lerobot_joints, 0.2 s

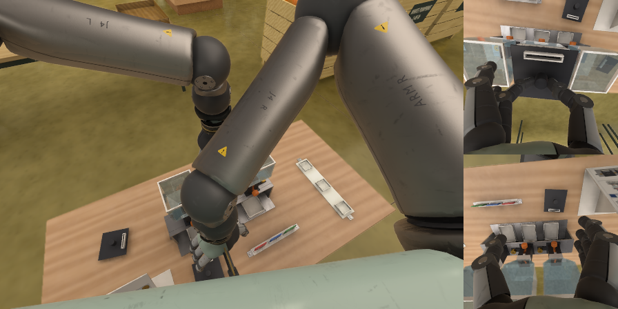R joints 112 -5 -112 137 -58 -1 117, 241 5 316, 0 0 -100, -35 94 0, 119, tips 0 -69 145, 23 68 146, 0 68 147, -23 68 147. L joints 115 9 -110 108 -68 19 118, 446 -8 401, 0 0 -100, -35 94 0, 15, tips 0 18 144, 23 -78 145, 0 -15 146, -23 -78 145. Torso joints 885. Base. Camera 129 -9 863, 59 -7 -80, -12 -99 0
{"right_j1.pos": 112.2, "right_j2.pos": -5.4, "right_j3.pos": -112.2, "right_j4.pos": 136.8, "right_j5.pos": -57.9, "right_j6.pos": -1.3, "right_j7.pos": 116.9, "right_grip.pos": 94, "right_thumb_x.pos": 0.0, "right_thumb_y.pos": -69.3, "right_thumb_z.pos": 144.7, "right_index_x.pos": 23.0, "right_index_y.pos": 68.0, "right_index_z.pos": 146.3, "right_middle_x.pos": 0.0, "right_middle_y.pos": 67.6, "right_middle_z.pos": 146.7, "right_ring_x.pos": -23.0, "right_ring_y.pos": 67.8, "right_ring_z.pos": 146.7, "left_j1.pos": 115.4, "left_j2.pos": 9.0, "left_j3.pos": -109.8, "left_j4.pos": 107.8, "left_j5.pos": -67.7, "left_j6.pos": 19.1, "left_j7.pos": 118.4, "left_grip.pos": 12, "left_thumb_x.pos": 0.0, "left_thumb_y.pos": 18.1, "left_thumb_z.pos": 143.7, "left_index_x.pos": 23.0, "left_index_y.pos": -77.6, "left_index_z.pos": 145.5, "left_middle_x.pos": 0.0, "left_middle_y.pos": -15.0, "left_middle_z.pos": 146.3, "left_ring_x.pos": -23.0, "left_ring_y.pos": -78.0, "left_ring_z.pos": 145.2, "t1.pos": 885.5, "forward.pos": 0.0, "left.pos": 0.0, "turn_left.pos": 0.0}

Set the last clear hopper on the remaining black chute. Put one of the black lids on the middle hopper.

{"right_j1.pos": 112.2, "right_j2.pos": -5.4, "right_j3.pos": -112.2, "right_j4.pos": 136.7, "right_j5.pos": -57.9, "right_j6.pos": -1.3, "right_j7.pos": 116.9, "right_grip.pos": 94, "right_thumb_x.pos": 0.0, "right_thumb_y.pos": -69.1, "right_thumb_z.pos": 144.7, "right_index_x.pos": 23.0, "right_index_y.pos": 68.2, "right_index_z.pos": 146.3, "right_middle_x.pos": 0.0, "right_middle_y.pos": 67.1, "right_middle_z.pos": 146.7, "right_ring_x.pos": -23.0, "right_ring_y.pos": 67.3, "right_ring_z.pos": 146.8, "left_j1.pos": 114.2, "left_j2.pos": 10.3, "left_j3.pos": -110.1, "left_j4.pos": 108.6, "left_j5.pos": -66.3, "left_j6.pos": 17.0, "left_j7.pos": 118.2, "left_grip.pos": 1, "left_thumb_x.pos": 0.0, "left_thumb_y.pos": 4.8, "left_thumb_z.pos": 138.1, "left_index_x.pos": 23.0, "left_index_y.pos": -77.5, "left_index_z.pos": 145.5, "left_middle_x.pos": 0.0, "left_middle_y.pos": 5.5, "left_middle_z.pos": 137.2, "left_ring_x.pos": -23.0, "left_ring_y.pos": -77.7, "left_ring_z.pos": 145.4, "t1.pos": 885.5, "forward.pos": 0.1, "left.pos": 0.1, "turn_left.pos": 0.0}
